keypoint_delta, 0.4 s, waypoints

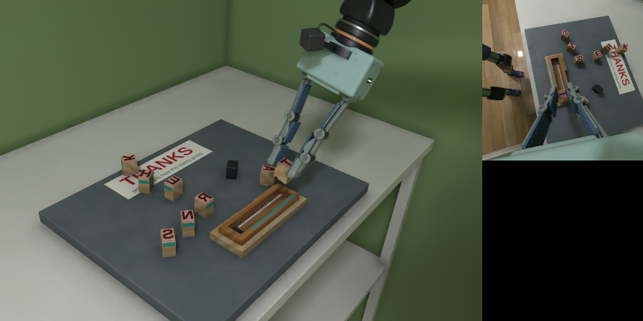R 92 379 606, -39 89 -22, -76 -18 62, 23. Camera 493, 3 54 84, 100 -6 0

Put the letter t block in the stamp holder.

R499507501485496513520504485
